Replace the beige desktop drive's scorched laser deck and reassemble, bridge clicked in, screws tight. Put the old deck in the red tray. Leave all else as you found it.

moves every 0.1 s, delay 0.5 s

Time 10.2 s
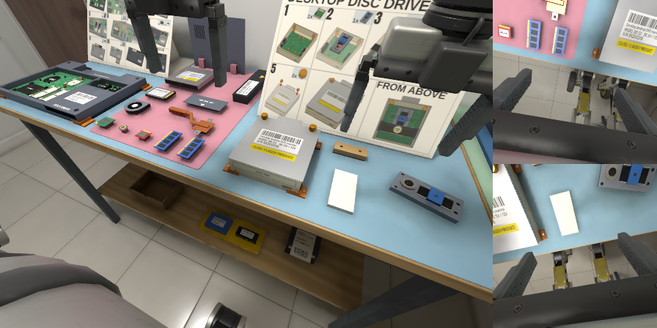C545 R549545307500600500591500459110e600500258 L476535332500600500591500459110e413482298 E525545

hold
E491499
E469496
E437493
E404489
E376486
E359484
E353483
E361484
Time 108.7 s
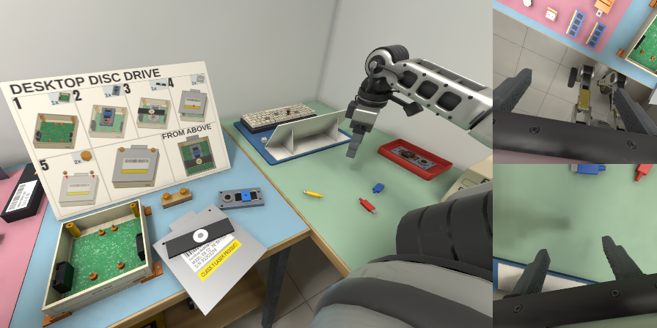C538 R567581369501600501449501414071e603541308 L398537251500600500576500565110e402484179 E460538

R445501478500485500500
R445501477500485501500
R446500476499485501500
R446501477499485500500e466478525
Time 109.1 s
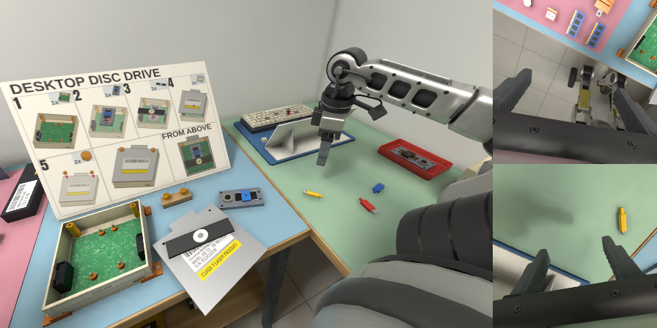C538 R543581361500600501469501405071e598536315 L398537252500600500576500565110e402484179 E460538

R446501477499485500500e461475524
R451501479500486501500
R459504482500488501500
R471510487500492501500
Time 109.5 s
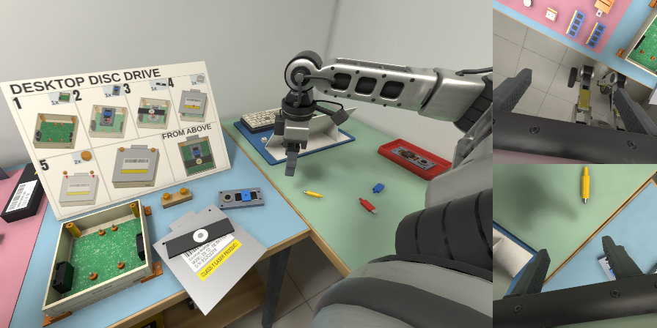C538 R520581351501600501491501400071e587528325 L398537252500600500576500565110e402484179 E460538

R485515494
R496514499
R500507500
hold
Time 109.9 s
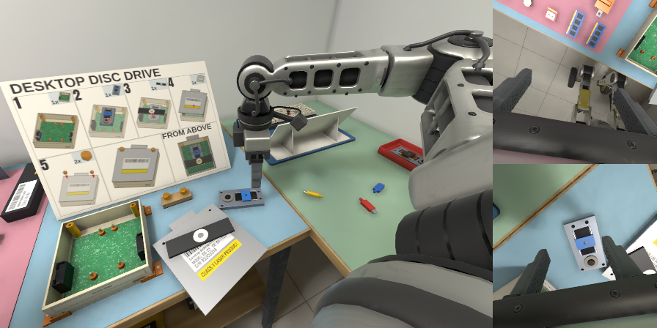C538 R500582342501600501511501401071e571520334 L398537252500600500576500565110e402484179 E460538

hold
hold
R500508499
R499516499499499500500
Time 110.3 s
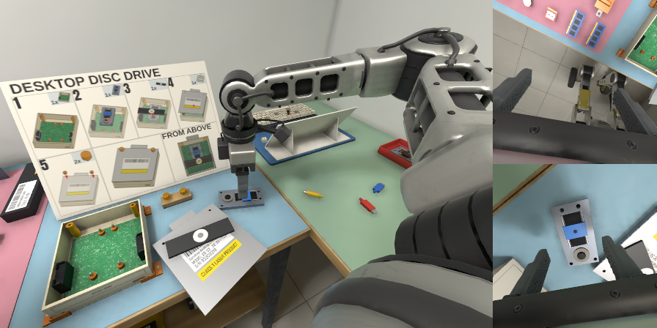C538 R496587341500600501514501401071e567520335 L398537251500600500576500565110e402484179 E460538

R499520499
R499520499
R500517499
R500513499
R500507500
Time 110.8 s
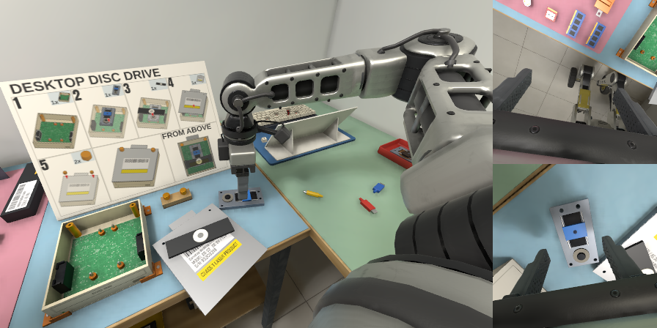C538 R496589341500600500514500401071e567522336 L398537252500600500576500565110e402484179 E460538

hold
hold
R500500500500500500460
R500500500500500500460
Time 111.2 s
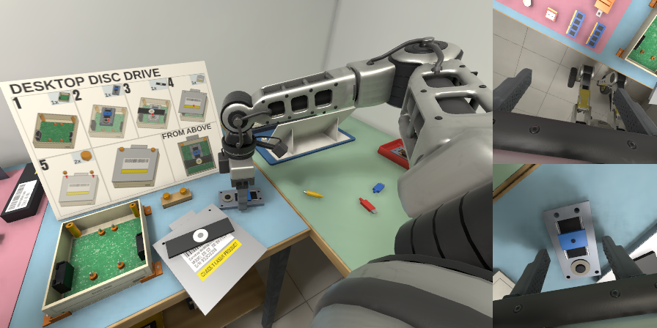C538 R496596340500600500515500401071e565524337 L398537251500600500576500565110e402484179 E460538

R500500500500500500460
R500500500500500500490
R500500500500500500490
R500500500500500500490
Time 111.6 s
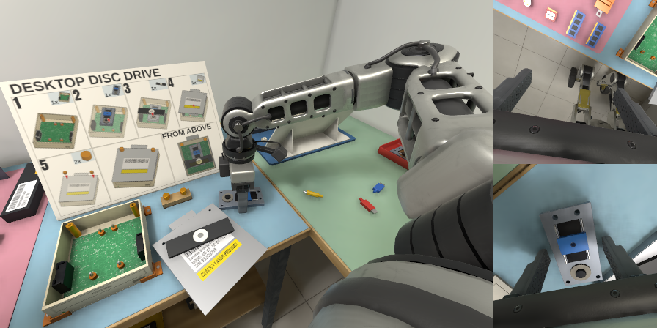C538 R496598340500600500515500401059e565524337 L398537251500600500576500565110e402484179 E460538

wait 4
R500487500
R499472499
R496459498501498500500e500484497
R489455494500493500500e493480499
R473468486500478500500
R459486478500464499500
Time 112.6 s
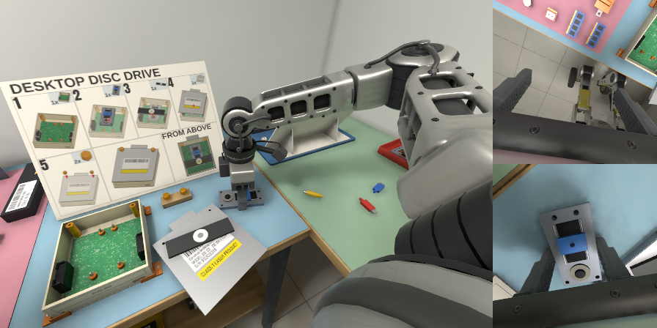C538 R496596340500600500515500401055e566524336 L398537251500600500576500565110e402484179 E460538

R451498474500457499500
R449499473500457500500
R449500473500457501500e446494501
R449500473499457501500e446496497
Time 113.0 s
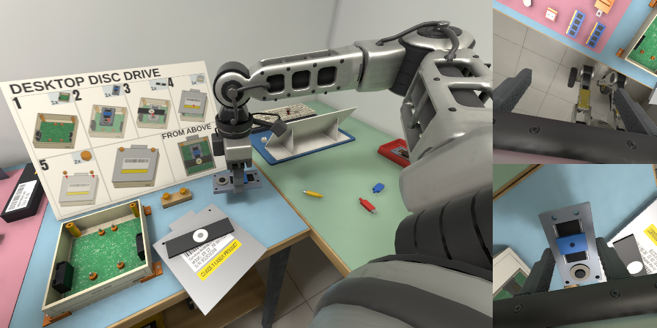C538 R490580337499600500529500404055e562517336 L398537252500600500576500565110e401484180 E460538

R449500473499457501500e447500494
R449500473500457501500
R449500473500457501500
R451501474500457500500
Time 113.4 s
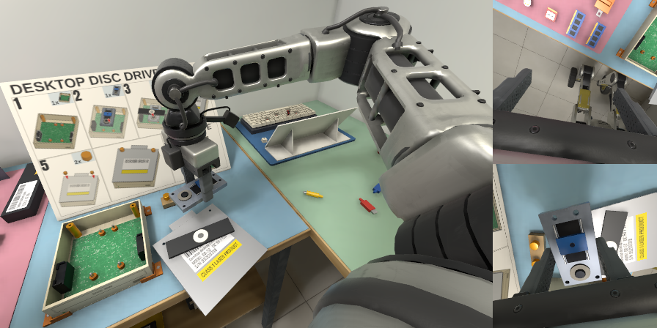C538 R469579326501600500580500440055e539514339 L398537251500600500576500565110e402484179 E460538

R456504477500461501500
R464508481500467501500
R478515489500480501500
R490521496
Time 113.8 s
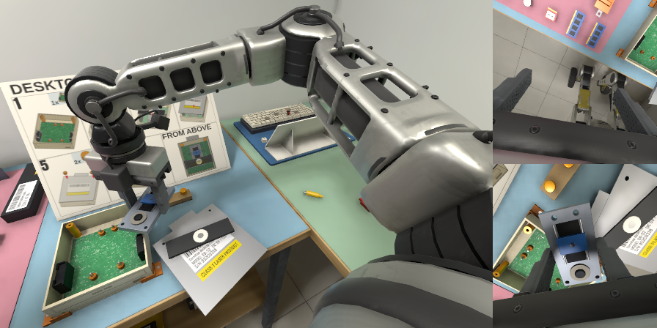C538 R447579314501600500600499500055e516515335 L398537252500600500576500565110e402484179 E460538

R497522500
R500519501
R500512500
hold
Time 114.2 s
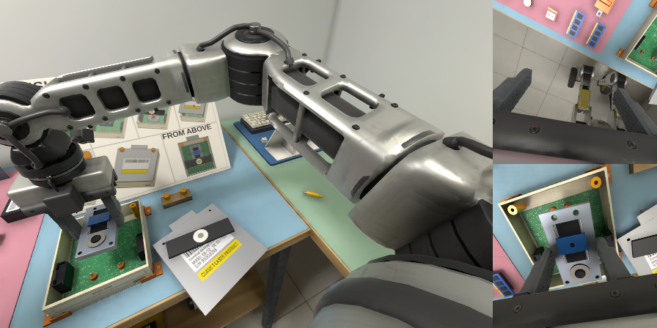C538 R432583306501600500589500545055e500520328 L398537252500600500576500565110e402484180 E460538

hold
hold
R501503500
R502506500
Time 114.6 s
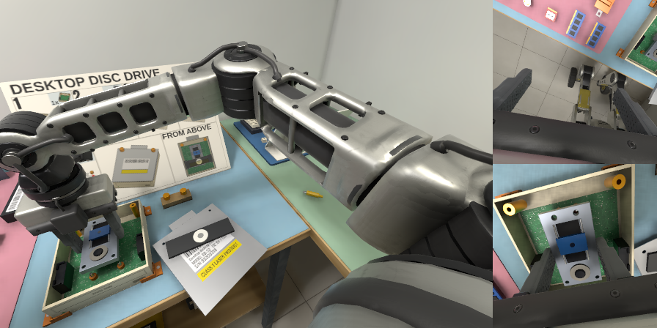C538 R431591306500600500589500546055e499524328 L398537251500600500576500565110e402484179 E460538

R502507500
R501506500
R500505500
R500505500
R500503500
